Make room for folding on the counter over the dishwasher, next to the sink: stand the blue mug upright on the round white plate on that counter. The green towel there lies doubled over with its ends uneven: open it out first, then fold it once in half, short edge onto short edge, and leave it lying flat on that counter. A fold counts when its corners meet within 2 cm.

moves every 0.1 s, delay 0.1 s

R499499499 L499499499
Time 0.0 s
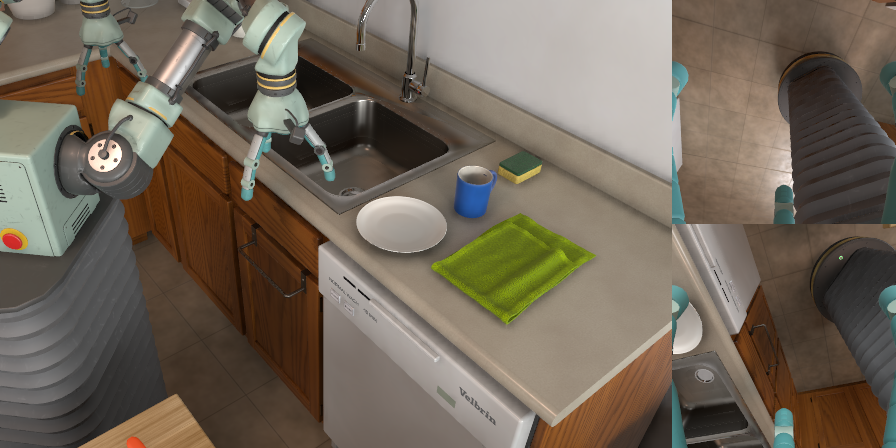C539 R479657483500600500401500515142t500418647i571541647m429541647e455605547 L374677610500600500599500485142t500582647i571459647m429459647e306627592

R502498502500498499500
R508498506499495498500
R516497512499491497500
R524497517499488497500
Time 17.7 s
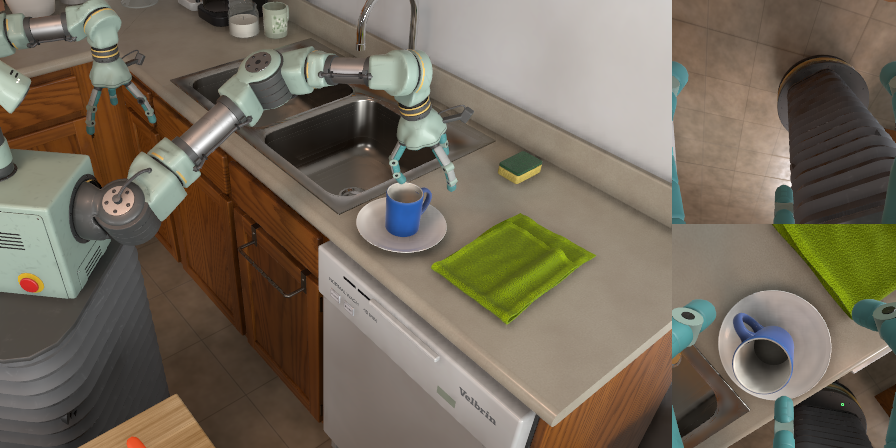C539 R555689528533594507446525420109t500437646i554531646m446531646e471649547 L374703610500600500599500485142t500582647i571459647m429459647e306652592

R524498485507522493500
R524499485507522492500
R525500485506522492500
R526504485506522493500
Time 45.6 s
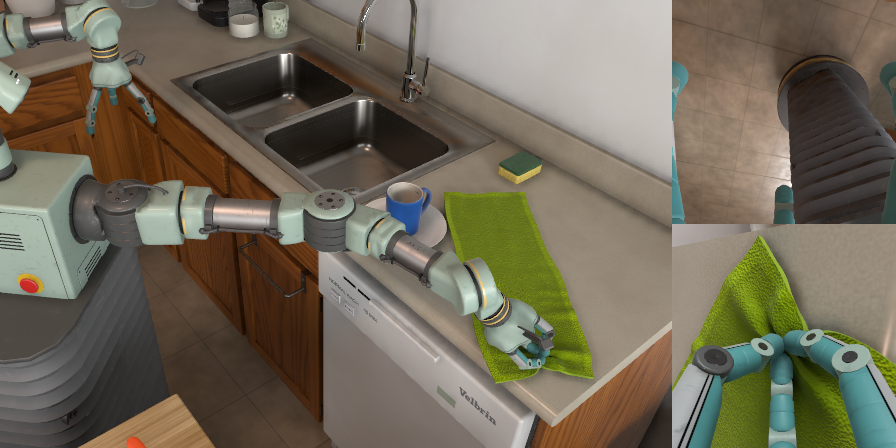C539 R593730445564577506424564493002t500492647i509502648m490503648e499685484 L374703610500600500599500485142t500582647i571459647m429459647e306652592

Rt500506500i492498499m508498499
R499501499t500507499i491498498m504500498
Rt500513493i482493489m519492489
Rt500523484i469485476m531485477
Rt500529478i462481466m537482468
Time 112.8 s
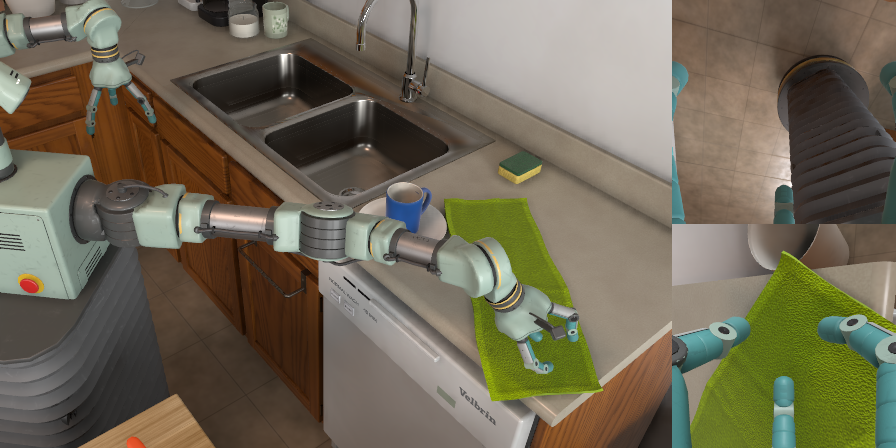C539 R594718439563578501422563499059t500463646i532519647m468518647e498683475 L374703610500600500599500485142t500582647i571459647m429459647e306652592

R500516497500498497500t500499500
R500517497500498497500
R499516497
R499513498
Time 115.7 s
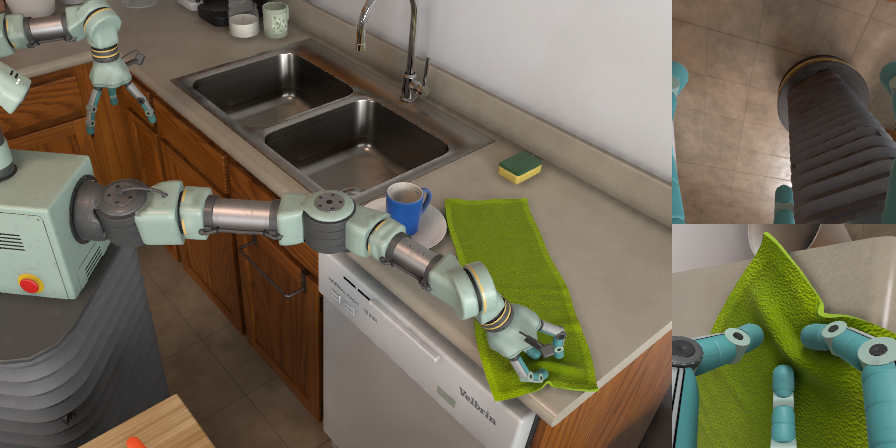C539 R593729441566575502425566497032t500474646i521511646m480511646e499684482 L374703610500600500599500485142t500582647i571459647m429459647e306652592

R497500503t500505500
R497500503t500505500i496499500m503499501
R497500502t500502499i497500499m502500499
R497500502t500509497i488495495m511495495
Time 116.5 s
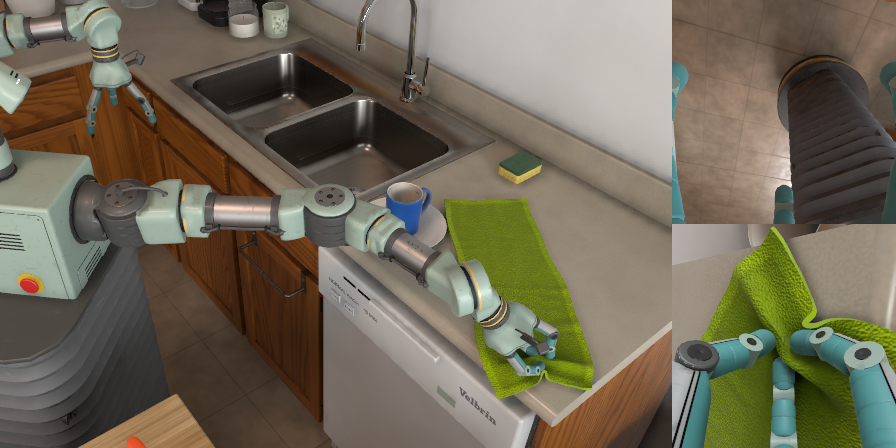C539 R592730443566575502425566497013t500484646i513506646m488506646e499683486 L374703610500600500599500485142t500582647i571459647m429459647e306652592

R497501501i496499500m503499501
Rt500505500i496499500m503499501
R497501500t500505500i495499500m504499501
Rt500505500m505499500
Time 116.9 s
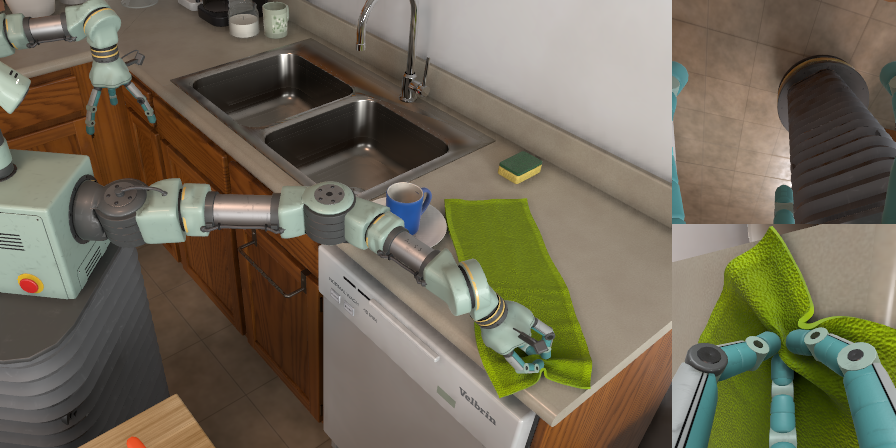C539 R592731444566575502425566497006t500489647i511504647m490504647e499683487 L374703610500600500599500485142t500582647i571459647m429459647e306652592

Rt500507499i493499499m506499500
Rt500502498i492498499m507498499
Rt500509495i489497495m510497495
Rt500520489i477490485m522490485
Rt500529482i467485473m532484473
Rt500531480i465483469m534483470
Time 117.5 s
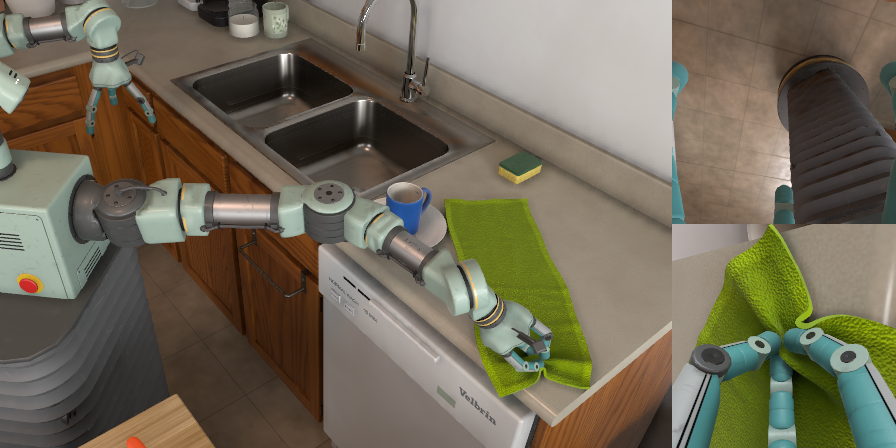C539 R592731444566575502425566497003t500490647i510503648m492503647e499683488 L374703610500600500599500485142t500582647i571459647m429459647e306652592

Ri465483470
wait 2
R500493499
R500487498
R501482498
R500481498
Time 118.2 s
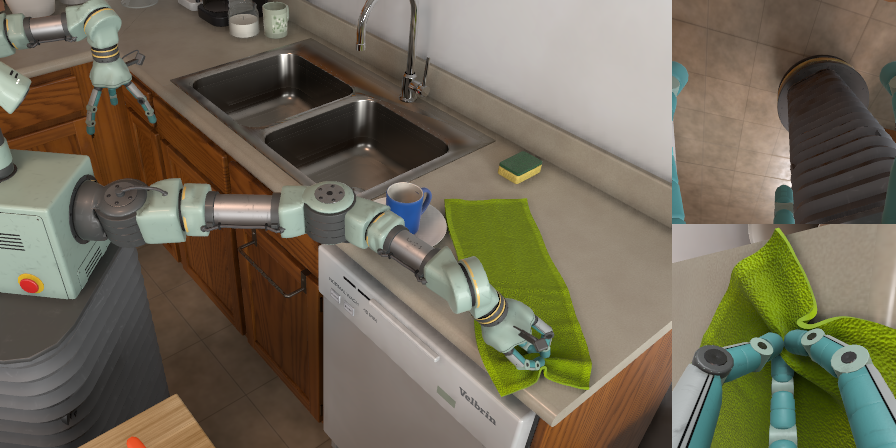C539 R592728443566575502425566497003t500491647i510503648m492503647e499683487 L374703610500600500599500485142t500582647i571459647m429459647e306652592

R499485499
hold
hold
hold
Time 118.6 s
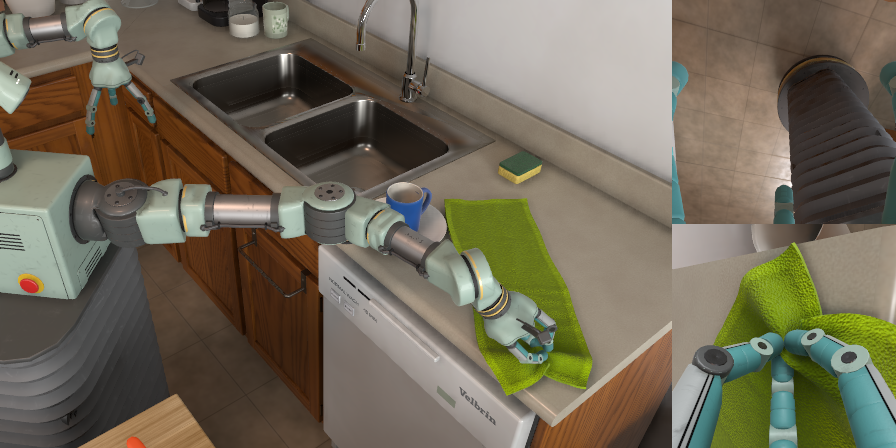C539 R592725444566575502425566497003t500491647i510503648m492503647e499683487 L374703610500600500599500485142t500582647i571459647m429459647e306652592

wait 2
R498495507
R499492517
R499488529
R499487537
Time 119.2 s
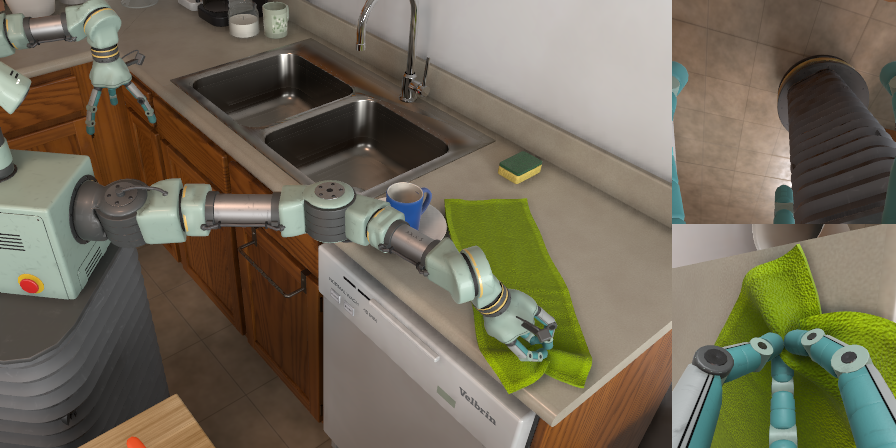C539 R592724446566575502425566497003t500491647i510503648m492503647e499682491 L374703610500600500599500485142t500582647i571459647m429459647e306652592

R499486543
R499486546
R498488549
R497490552500499500500
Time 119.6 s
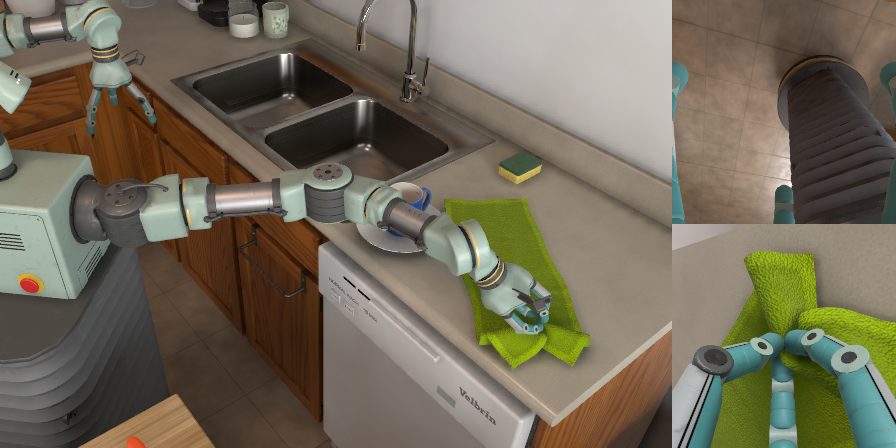C539 R593720460566575502425566497003t500491647i510503648m492503647e499680503 L374703610500600500599500485142t500582647i571459647m429459647e306652592

R497492555
R496494557500498500500
R496495558
R496496558
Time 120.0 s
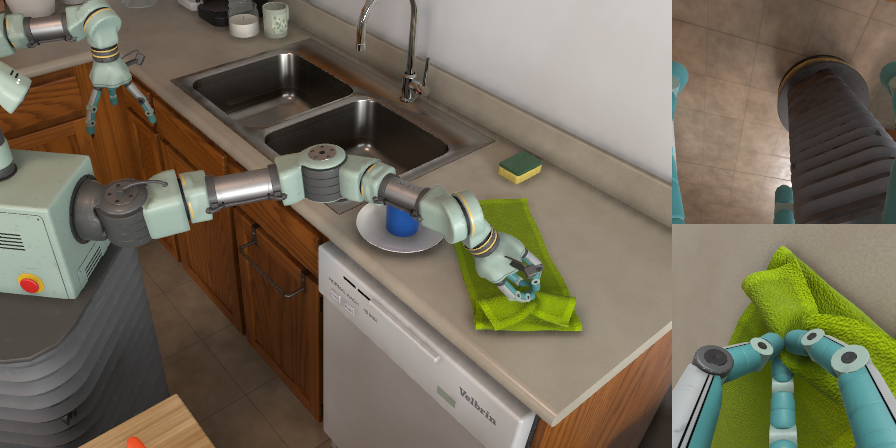C539 R593718479566575503425566496003t500491647i510503648m492503647e495679517 L374703610500600500599500485142t500582647i571459647m429459647e306652592

R496497558501499500500
R497498558
R497498559
R498498559500499500500
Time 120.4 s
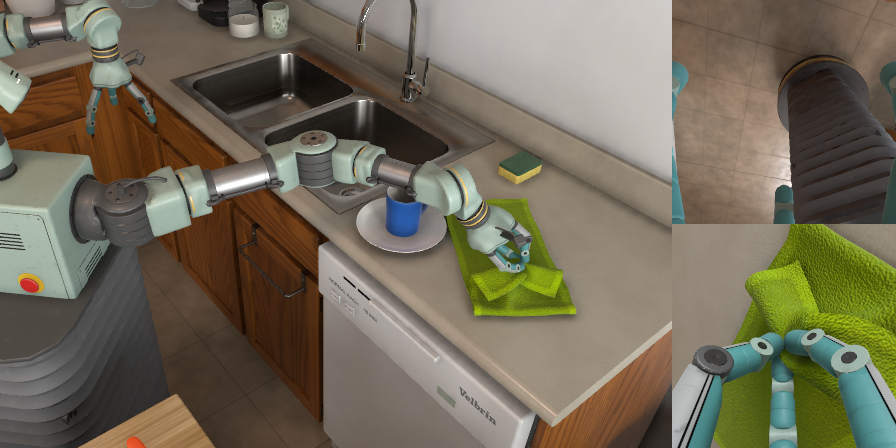C539 R593717498566575504425566496003t500491647i510503648m492503647e491679529 L374703610500600500599500485142t500582647i571459647m429459647e306652592

R497498559
R497499557500498499500
R497500555
R498501551
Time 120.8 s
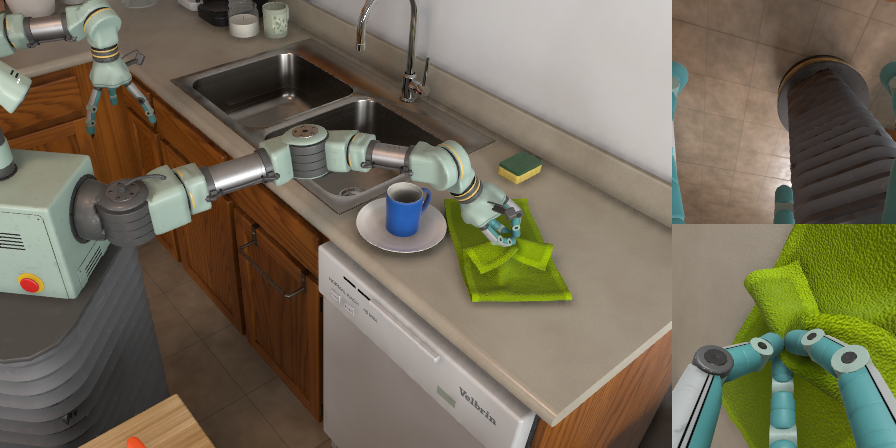C539 R593717518566575505425566495003t500491647i510503648m492503647e487682537 L374703610500600500599500485142t500582647i571459647m429459647e306652592

R498502546
R498504542
R498505539
R498506537
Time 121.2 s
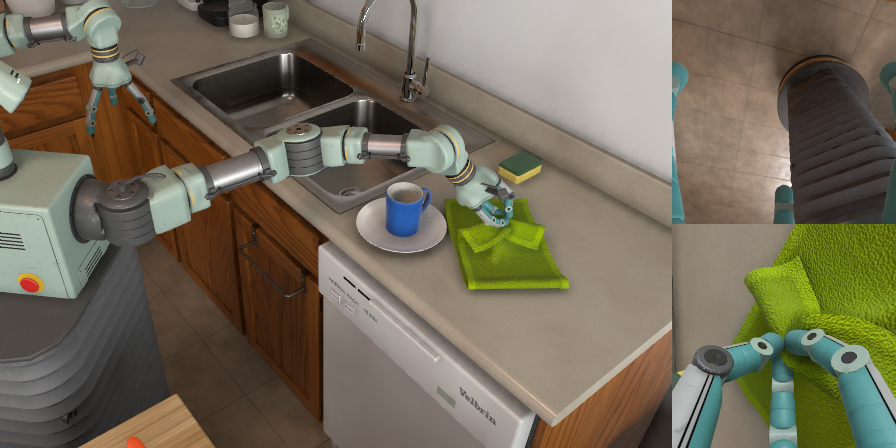C539 R593719533566575506426567494003t500491647i510503648m492503647e485684541 L374703610500600500599500485142t500582647i571459647m429459647e306652592

R498505532
R498504525
R498502515
R498500507
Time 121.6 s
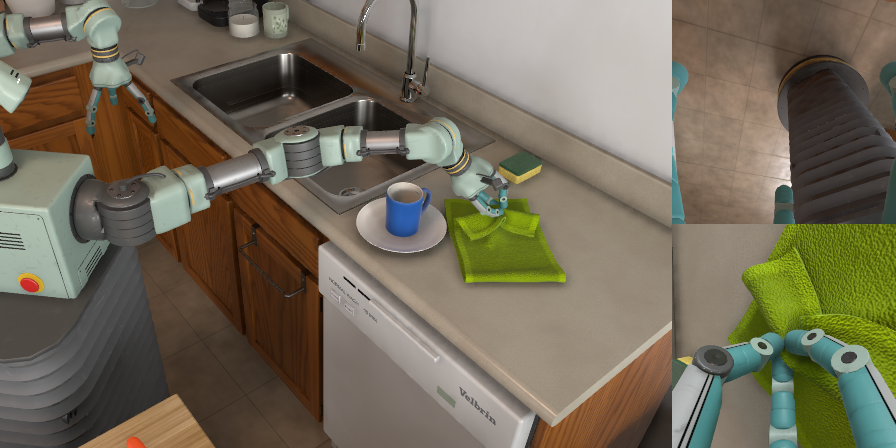C539 R594721543566575505426567494003t500491647i510503648m492503647e484686542 L374703610500600500599500485142t500582647i571459647m429459647e306652592

hold
R498498500500499500500
hold
hold
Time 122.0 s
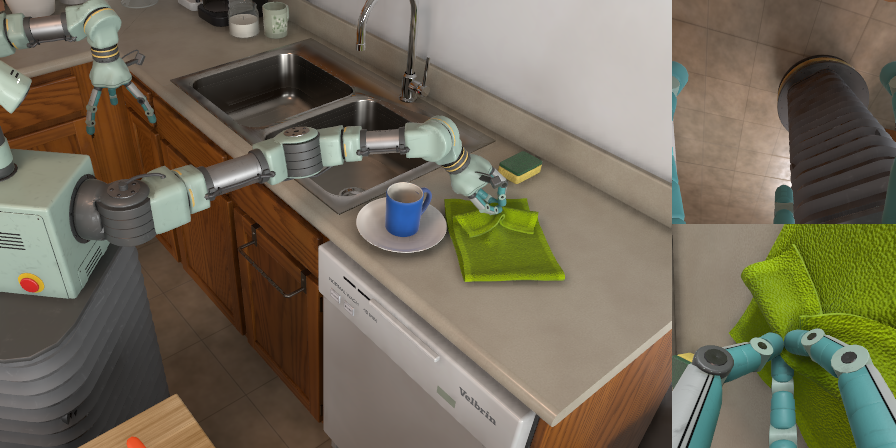C539 R594722545566575506426567494003t500491647i510503648m492503647e484686542 L374703610500600500599500485142t500582647i571459647m429459647e306652592

hold
R497504501
R497510503
R497514505
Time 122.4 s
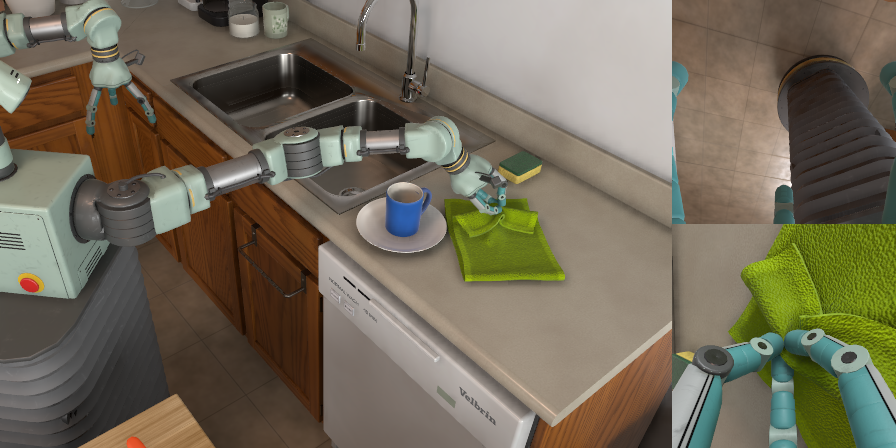C539 R594723545566575506426567494003t500491647i510503648m492503647e484687542 L374703610500600500599500485142t500582647i571459647m429459647e306652592

R497513506t500529481m533482471
R497508504t500519487i475488480m524488480
R497504502t500500496i495499494m504499494
Rt500486499i510508498m488508499
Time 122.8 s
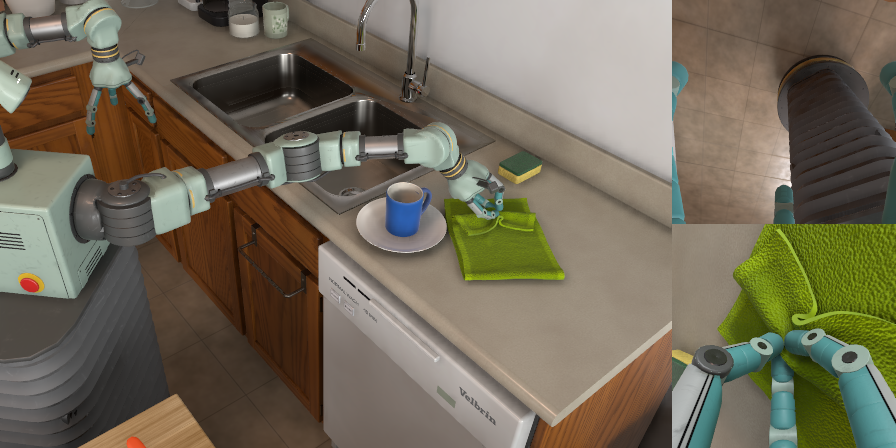C539 R593727547566575506426567494004t500490646i510504647m491504646e484689543 L374703610500600500599500485142t500582647i571459647m429459647e306652592

Rt500484500i512509500m486510500
Rt500485501i513510501m485510501
Rt500495501i507505501m493504501
Rm498501500
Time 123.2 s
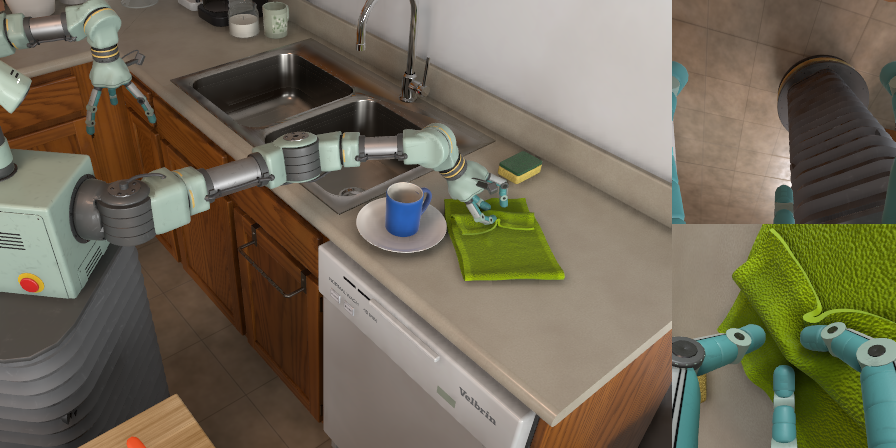C539 R593727547566575506426567494036t500474646i522513646m477513646e484689543 L374703610500600500599500485142t500582647i571459647m429459647e306652592

Rt500501500m501499500
hold
Ri501501501
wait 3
R499497498
R499491497
R499484496i500501500
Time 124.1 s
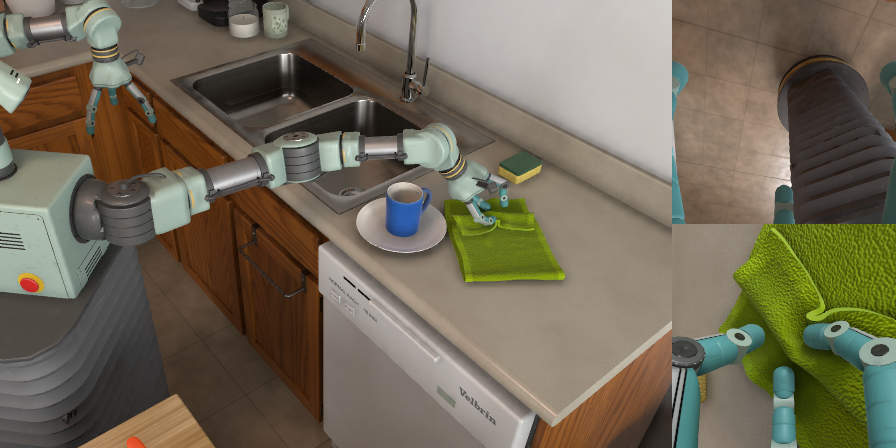C539 R593727547566575506426567494035t500475646i522513647m478512646e484689543 L374703610500600500599500485142t500582647i571459647m429459647e306652592

R498479493
R499477490i499500500
R500481483500501500500
R501487475500502501500i500499500
